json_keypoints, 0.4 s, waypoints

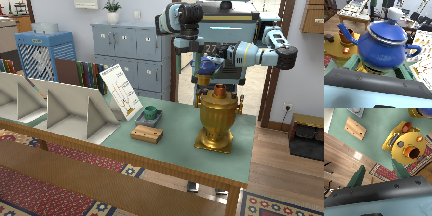R 613 -192 1174, 0 2 -100, -53 85 2, 76. L 409 -114 1086, 81 -44 -38, -48 -88 0, 84. Base. Camera 1571 -184 1458, -89 -11 -44, -12 99 0
{"right": {"points": [613.5, -194.4, 1293.7, 638.6, -232.5, 1172.9, 587.5, -151.6, 1174.6]}, "left": {"points": [311.3, -60.8, 1131.3, 384.1, -159.5, 1086.2, 433.8, -68.6, 1086.3]}, "base": [0.0, 0.0, 0.000]}

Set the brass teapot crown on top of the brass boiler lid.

{"right": {"points": [615.6, -202.5, 1297.8, 641.2, -241.2, 1177.2, 590.3, -160.3, 1178.3]}, "left": {"points": [419.0, -34.2, 1193.3, 516.7, -105.6, 1149.3, 538.3, -14.5, 1149.0]}, "base": [-0.2, 0.2, 0.000]}
